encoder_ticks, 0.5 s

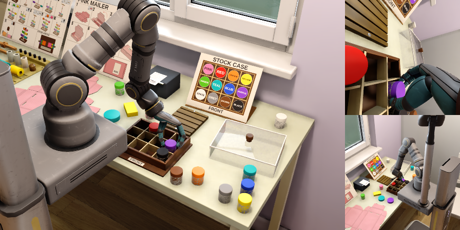R joints 26 47 25 130 77 -59 -51, 351 -118 49, -32 -28 -91, 66 -75 0, 35, tips 13 14 104, 18 62 105, 3 61 105. Torso joints 582. Base. Camera -453 -742 894, 64 50 -58, 62 -78 2
2339,2587,2328,3531,2920,1376,1473,35,13,14,104,18,62,105,3,61,105,582,0,0,2048

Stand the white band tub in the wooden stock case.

2383,2509,2354,3555,2939,1410,1409,60,13,2,104,17,75,105,3,76,105,582,0,0,2048
